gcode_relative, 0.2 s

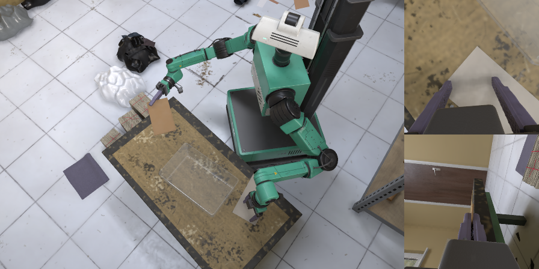R 625 -124 304, 62 79 0, 0 0 -100, 2. L 237 483 323, 20 3 -98, 14 -99 0, 70. Camera 420 751 1618, -2 -45 -89, -99 12 -4

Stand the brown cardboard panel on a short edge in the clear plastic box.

T1 G91 G1 X0.9 Y3.5 Z13.7 A-0.1 B0.2 C0.5 S0.0
